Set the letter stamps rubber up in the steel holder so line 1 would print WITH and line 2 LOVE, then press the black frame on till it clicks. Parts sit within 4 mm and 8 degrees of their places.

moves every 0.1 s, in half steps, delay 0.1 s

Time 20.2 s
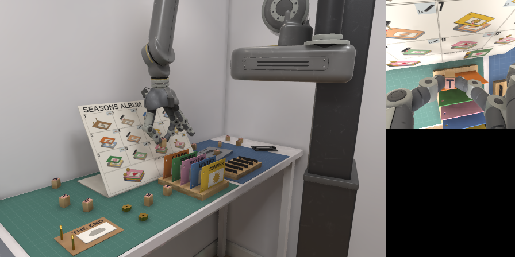C512 R478558480502599516576488564012t500480675i530602674m500516677r470604673e499395475

R550504557501494502500e511494514
R550504557500494503500e523498543
R553506558498494501500e533502571
R552508560498494501500e538504578
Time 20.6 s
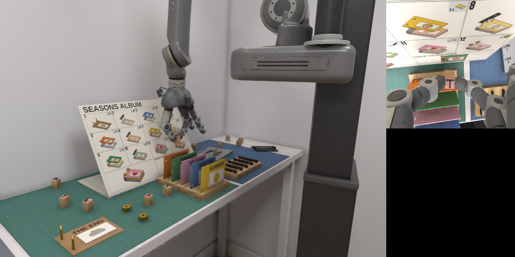C512 R489559493499599516573490568012t500480675i530602674m500516677r470604673e503393481

R553510565500492503500e540508573
R559514571497490503500e543510571
R565518579496490501500e550514576
R567524590496488501500e560522582
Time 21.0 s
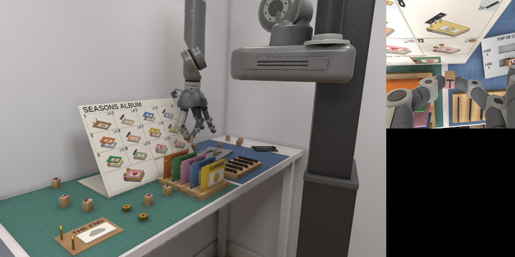C512 R500562506497599514569492572012t500480675i530602674m500516677r470604673e512395497

R562530597494484499500e561528580
R554536600493484495500
R546540602493484495500
R537544602494484492500
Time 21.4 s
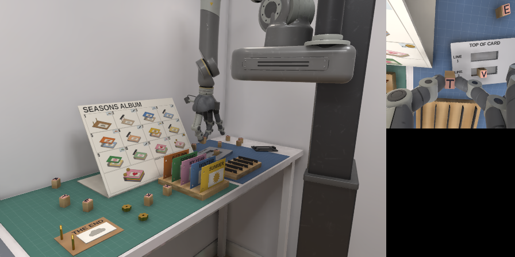C512 R513568527497600509561494579012t500480675i530602674m500516677r470604673e523401514

R530540592494486492500
R518530568496488493500
R510520541499492496500
R503508516
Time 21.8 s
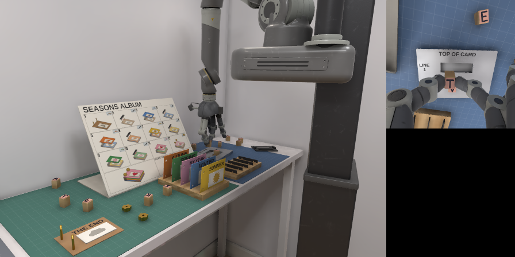C512 R520578548502600504551496586012t500480675i530602674m500516677r470604673e523411523

R501500504502500499500
hold
hold
hold
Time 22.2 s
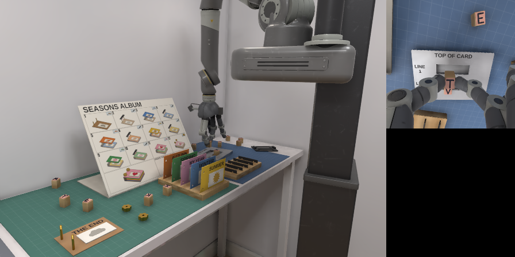C512 R520578549502600504550495586012t500480675i530602674m500516677r470604673e522413523

R498514501
R497528500502500499500
R497528500
R498520501
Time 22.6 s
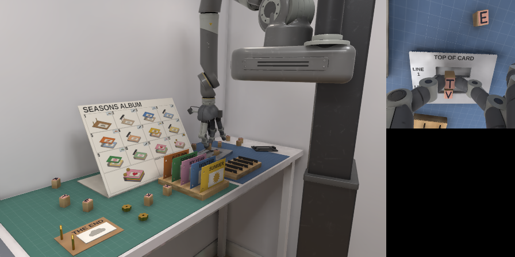C512 R520582549503600504550495586012t500480675i530602674m500516677r470604673e521416524

R500516500
R502514499
R500512500
R500512500
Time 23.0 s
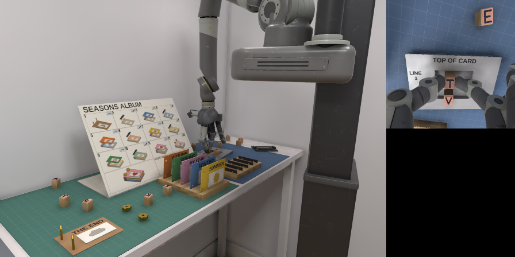C512 R520586549503600505550494586012t500480675i530602674m500516677r470604673e520419526

hold
hold
hold
hold
R500502500t500505498i500503498m500491497r500502499
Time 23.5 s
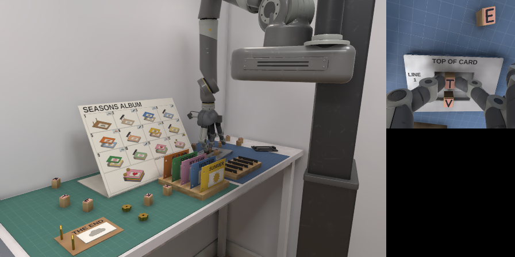C512 R520587549503600505550494586012t500480675i530602674m500516677r470604673e520421527

Rt500501500i500501500m500499500r500501500
Rt500499500m500501500
Rt500497500m500503500r500499500
Rt500496500m500503500
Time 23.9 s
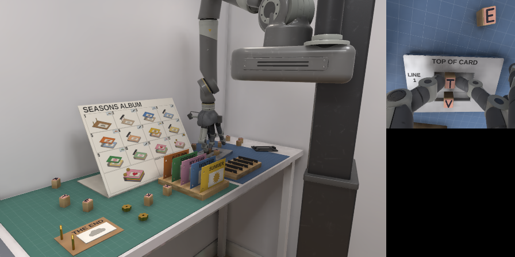C512 R520587549503600505550494586016t500478676i530602674m500518678r470604673e520421527

R500498500t500493500i500506496m500507500r500507496
R500492500t500496500i500513491r500512492
R500484500i500516488r500519487
R500468500t500499500m500502500r500513491
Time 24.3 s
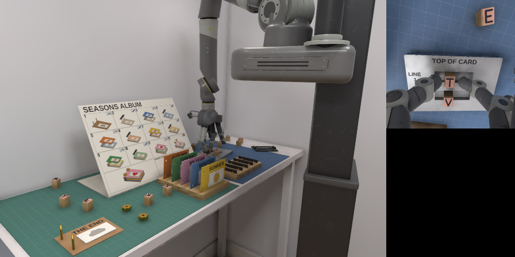C512 R520586549503600505550494586027t500473676i530611668m500524678r470607671e520420527

R505452503499500498500i500510492
R521448522496506495500m500501500r500505496
R539454541495512491500i500504496r500507494
R558472564493516488500r500507494
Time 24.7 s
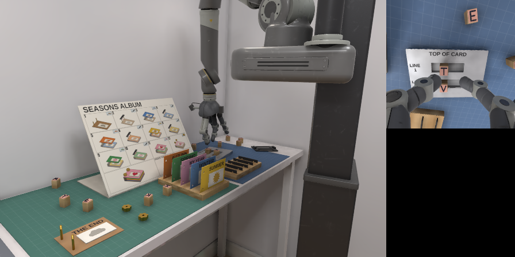C512 R522577551504600504552494585029t500472676i530623659m500525678r470618663e520413522

R571490579489520486500
R577506584487522487500
R577514584489522486500
R579518583489522486500i500501500
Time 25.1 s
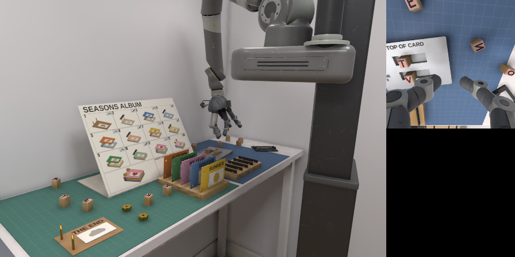C512 R539574570515599493565496576030t500472676i530624657m500526678r470624657e520418525

R576518580487522487500
R575520578487522487500
R570522575488520489500
R551516556491516492500
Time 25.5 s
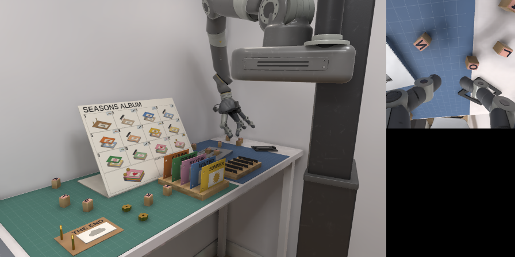C512 R556579587522595480577496564030t500472676i530625657m500526678r470625657e524436536

R533510537496510495500
R514504517499504498500
R504500505
hold
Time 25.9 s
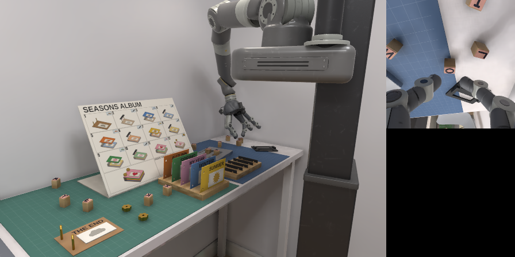C512 R562581594523594474581496559030t500472676i530625657m500526678r470625657e530448541

hold
R499518498
R500536497
R500538497
R500526500
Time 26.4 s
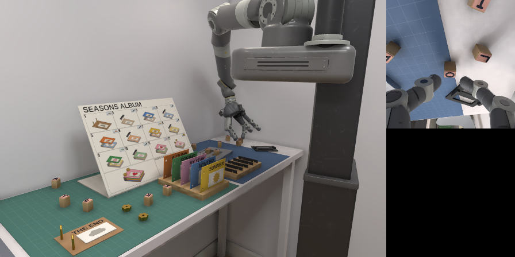C512 R562584594523594474581496559030t500472676i530625657m500526678r470625657e531451542

R500512500
R499504498
hold
hold
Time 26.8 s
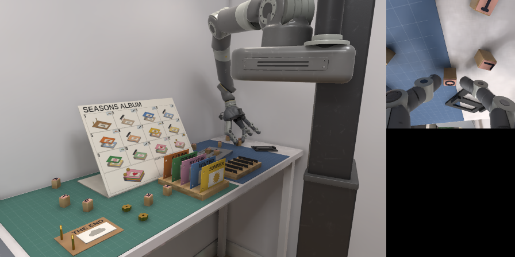C512 R562588594523594475581496559030t500472676i530625657m500526678r470625657e531454542

R500500500t500504500m500496500
R500502500m500495500
Rt500505500m500495500
Rt500504500m500495500
R500498500t500504500m500496500
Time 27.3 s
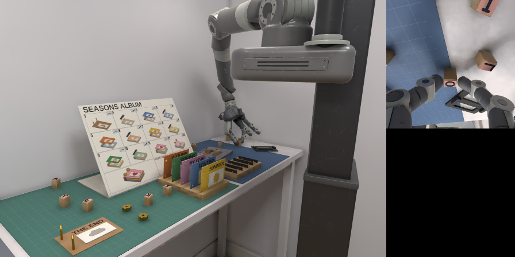C512 R562588594523594475581496559022t500476676i530625657m500521678r470625657e531455542

Rt500503499i500499501m500493498r500499501
R500496500t500507497i500495504m500487495r500496504
R499492498t500510496i500491507m500482493r500491507
R497474497502502499500i500492506m500484493r500491507
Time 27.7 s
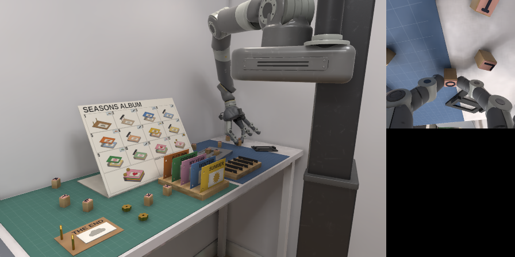C512 R562588594523594475581496559018t500478676i530624657m500519678r470624658e531454542

R495456491502508499500t500511496i500492506m500483493r500492506
R479446471500522500500i500492505r500492505
R464452444498540501500i500492505r500492505
R449468423500558500500i500492505r500492505
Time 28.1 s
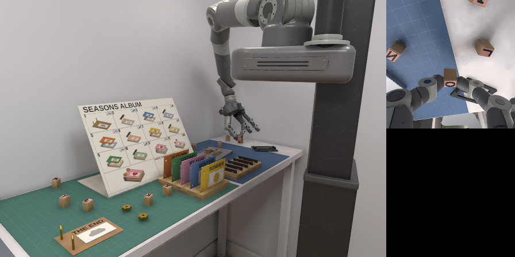C512 R560580591521594474585495552016t500478675i530612667m500518678r470612667e528446540

R439486408499568498500i500492505r500492505
R435498403497572500500i500492505r500492505
R434506401498572501500i500491504r500492504e483462480
R437512402498570501500e485462479
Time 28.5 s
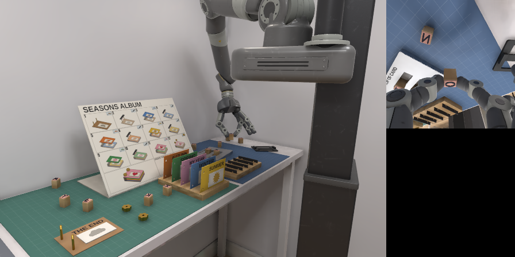C512 R549575574509594468599495513016t500478675i530604672m500518678r470604672e521435534

R442512408498566501500i500495502r500496502e479472478
R454510429498552501500r500497501e486480483
R470506455498534501500
R488502479498516501500
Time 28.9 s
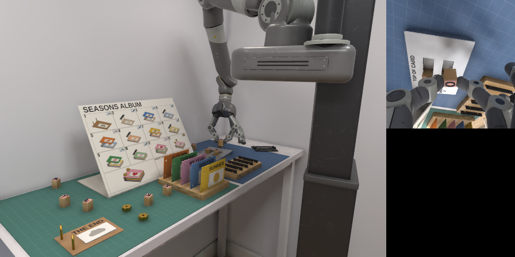C512 R534578552490594468591495458016t500478675i530595676m500518678r470596676e518428529

hold
hold
hold
R497514500499500498500
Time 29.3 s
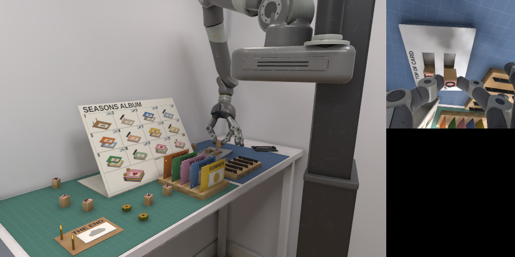C512 R533578549487594468587495451016t500478675i530595676m500518678r470595676e518427529

R496528498500502497500
R495528497
R497520497
R500516497
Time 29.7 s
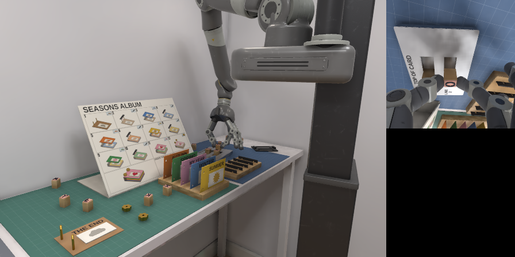C512 R532583549488594468587494451016t500478675i530595676m500518678r470595676e516431530

R500514500
R500512500
R502512499
hold
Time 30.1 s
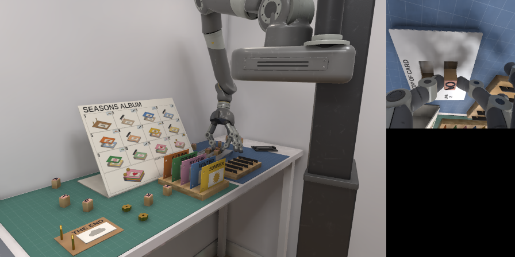C512 R532586548488594468587494451016t500478675i530595676m500518678r470595676e516434531

hold
hold
R500502500t500508497m500487495
Rt500503499m500496499
Rt500499500m500501500
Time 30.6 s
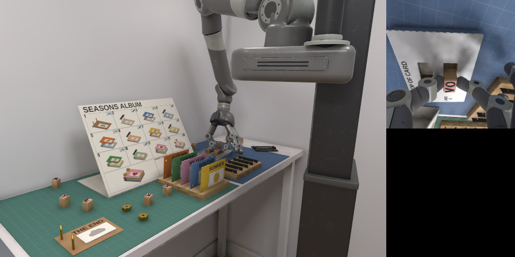C512 R532587548488594468587494451016t500478675i530595676m500518678r470595676e516435531

Rt500497500m500502500
hold
R500500500
R500498500
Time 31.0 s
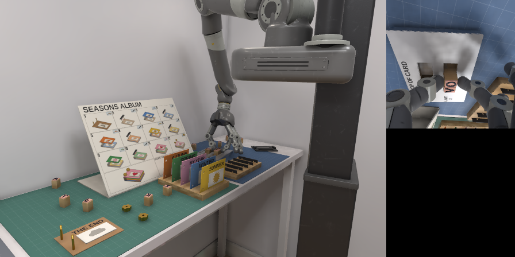C512 R532587548488594468587495451020t500477675i530595676m500521678r470595676e517435531

R502494499t500498501
R502486499
R500478500t500499500
R501460504i500505498m500502500r500505497
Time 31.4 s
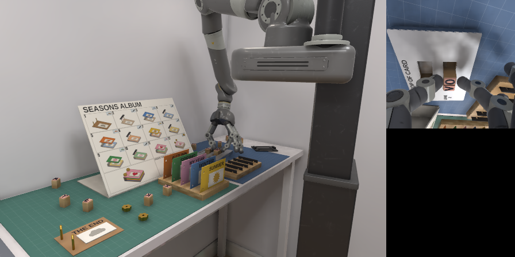C512 R532586548488594468587495451022t500475675i530595676m500521678r470595676e517433531

R504446515502504499500i500517491r500516492
R514448548505514496500i500520489r500517491
R525460581508522494500t500500501i500519488r500519488
R531478607511528491500i500513490r500515489
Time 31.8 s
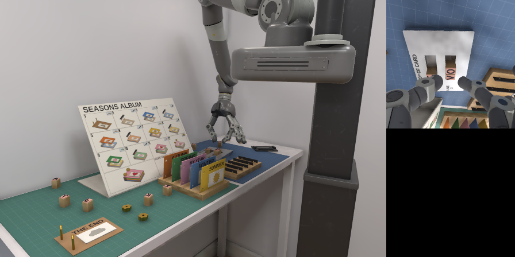C512 R534576553488595471584494446024t500475675i530610669m500523678r470608669e517426528

R534494620512532490500i500508493r500511491
R532506621514534489500i500505496
R534512623514534489500i500503497r500503497
R534518623513532487500i500505496
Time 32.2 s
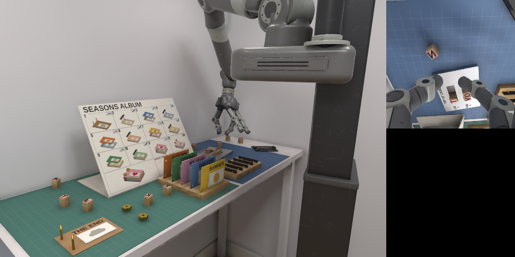C512 R540573576489597480571494430025t500475676i530619662m500523678r470622659e518432531

R534522623513532487500
R531524619513532487500
R532524614510532487500
R524522589508524488500
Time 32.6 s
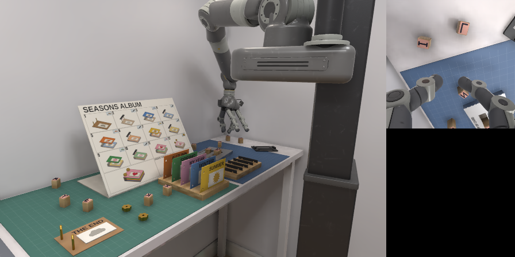C512 R548577606496600491548494412025t500475676i530624657m500523678r470624657e522450538

R518518560506516492500
R509508529
hold
R498500501
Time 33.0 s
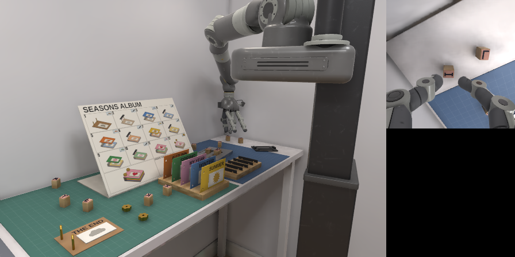C512 R552581621502600494535494407025t500475676i530625657m500523678r470624657e528463541

hold
R500504500t500497500m500503500
R502518499
R499532498
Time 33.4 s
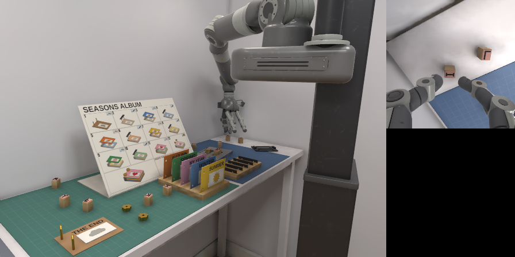C512 R552581621502600495536495407026t500474676i530625657m500523678r470624657e528463541

R499534498
R500526500
R500514500
R499504498
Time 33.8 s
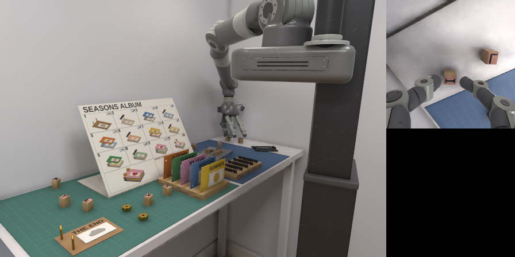C512 R552587621502600495535495407030t500472676i530625657m500526678r470625657e530468542

hold
hold
R500500500t500505500m500496500
R500502500500502500500t500506500m500495500
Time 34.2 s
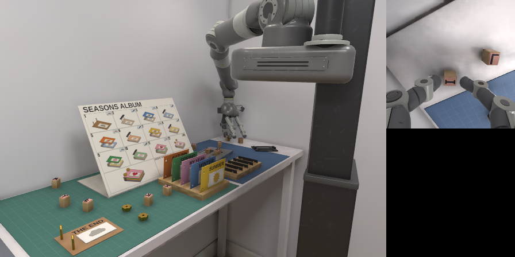C512 R552588621502600495536495407030t500472676i530625657m500526678r470625657e530468542

Rt500506500m500495500
Rt500505500m500495500
R500498500t500503499i500499501m500496499r500499501
Rt500506497i500496504m500490496r500495504
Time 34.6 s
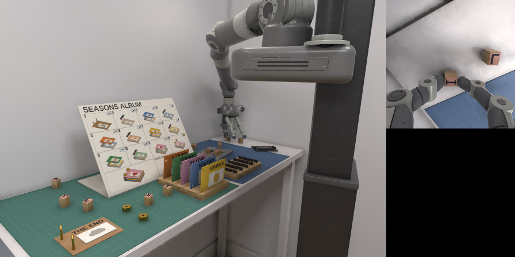C512 R552588621502600495535495406020t500478676i530625657m500521678r470625657e530468542

R500496500t500510496i500493506m500484494r500493506
R500492500t500511496i500492507m500483494r500492506
R499472496t500511496i500491507m500483494r500492506
R494454487502496499500i500493505r500492506
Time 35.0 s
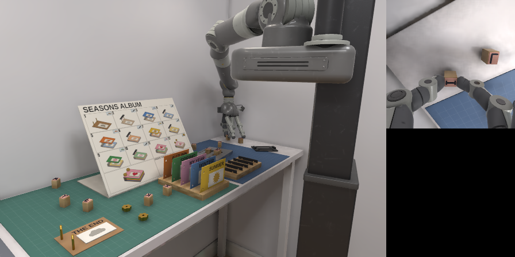C512 R552587621501600495535495406016t500479675i530616664m500519678r470617663e529467542

R480446460502488499500i500494504r500492505
R466452427502482499500i500495503r500492505
R455466405499474498500i500494504r500492505
R451482390499468498500i500494504r500492505
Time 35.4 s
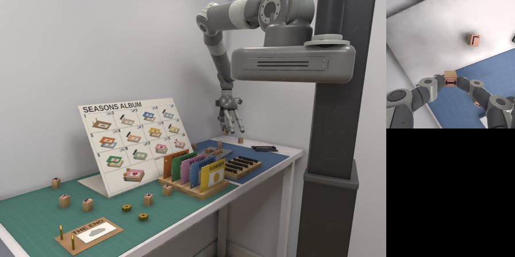C512 R546576609502600498545497411016t500479675i530608670m500519678r470607670e519452537

R449494384497466500500i500495503r500492504
R449502381497466500500i500498501r500492504
R450506383497464500500
R451508385496464498500i500499500r500496502
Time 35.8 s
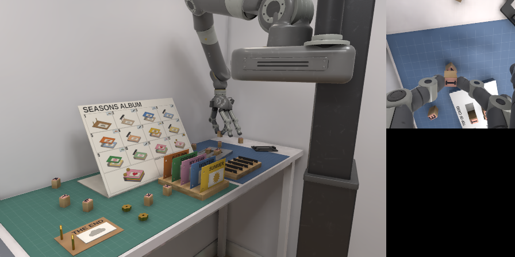C512 R535575584503600498567497425016t500479675i530603673m500519678r470597675e508435525

R451510387497466497500
R452512392499468498500i500497501
R463508414497474500500i500496502
R476506442497482500500
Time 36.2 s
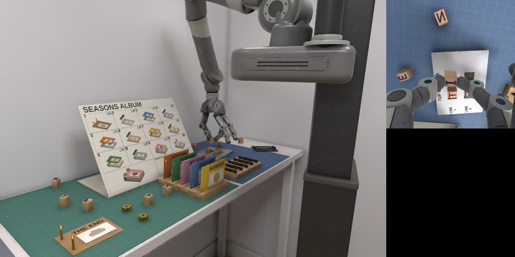C512 R525577559504600498583495445016t500479675i530600674m500519678r470595676e501424514

R489504470i500496502
R497502490498498501500
R500500500
hold
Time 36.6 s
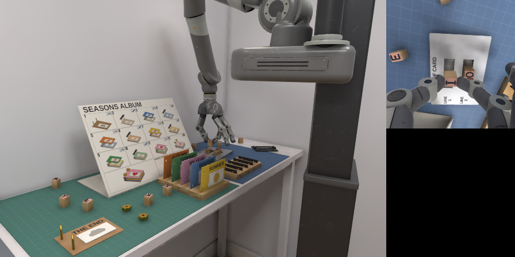C512 R523578553504600498587495450016t500479675i530597676m500519678r470595676e501422512

hold
hold
R498512501499502498500
R497526503495502497500
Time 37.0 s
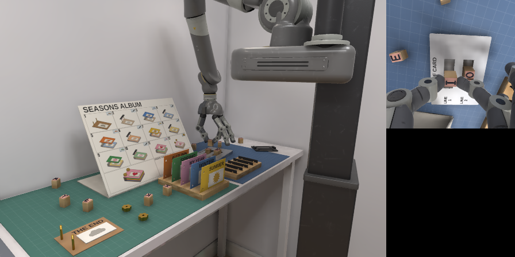C512 R523578554504600498586495450016t500479675i530596676m500519678r470595676e501422512

R494526499496500495500
R495520497499500496500
R497516497497500497500
R497514500497500497500
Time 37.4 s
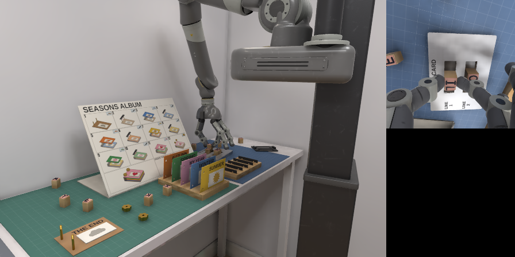C512 R522583553508600495586491450016t500479675i530596676m500519678r470595676e497428512

R498512501
R500510500
R500506500i500498500
hold
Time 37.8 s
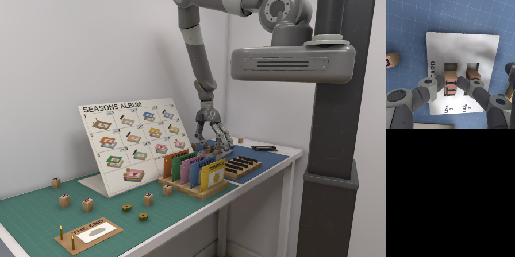C512 R522586553509599494586489450016t500479675i530596676m500519678r470595676e495432512

hold
hold
R500500500t500505498m500492497
R500502500t500501500m500499500
R498502501t500498500m500501500
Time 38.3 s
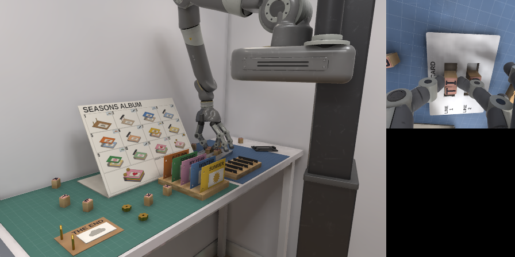C512 R522586553509599494586490450017t500479675i530594676m500519678r470595676e495432512

Rt500497500m500502500
hold
R500498500
R498496501i500506498m500501500r500505497
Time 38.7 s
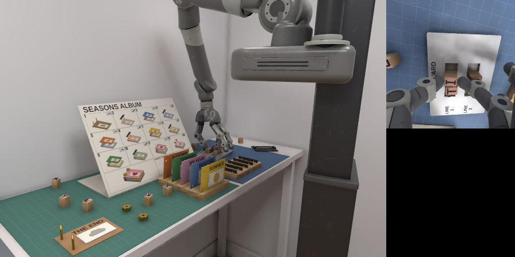C512 R522586553509599494586490450022t500476676i530594676m500522678r470595676e495432512

R497492500t500499500i500518491r500516491
R499486498i500520489m500501500r500520488
R500480500i500516489r500519488
R498468504t500499500i500512491r500515490
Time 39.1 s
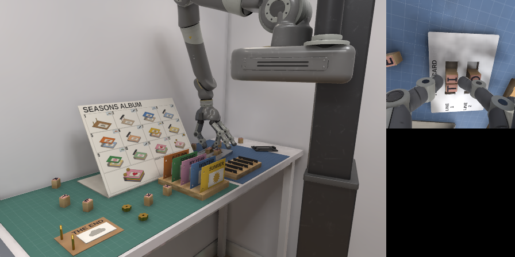C512 R521584553509599494586490450024t500475676i530612667m500523678r470611667e495431511

R494460508502494499500i500510492
R473468527509480498500r500505496
R453484547514464499500i500503497r500502498
R438502564519454498500
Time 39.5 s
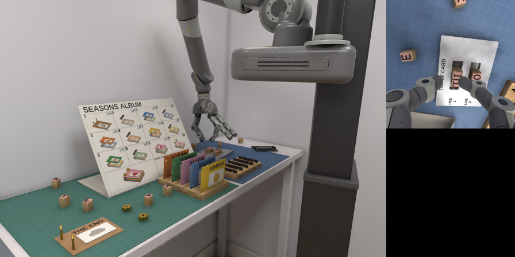C512 R519577556509600498589491456025t500475676i530623658m500523678r470623658e494426507

R435514569520450499500i500501499r500501499
R449518555517460502500
R470516535513474503500
R486508517507486502500
